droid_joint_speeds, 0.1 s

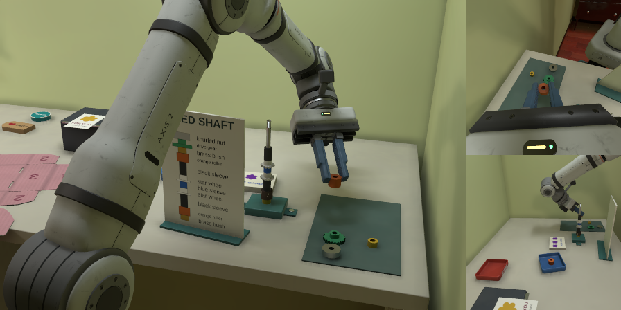R joints -1 37 85 -31 98 -35, 538 -110 95, -56 -52 -64, -68 73 0, 21. Torso joints 357. Camera -267 -440 483, 77 51 -38, 56 -83 0

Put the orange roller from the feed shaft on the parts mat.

[0.09, 0.16, 0.16, 0.04, -0.25, 0.21, 0.86, 0.001]
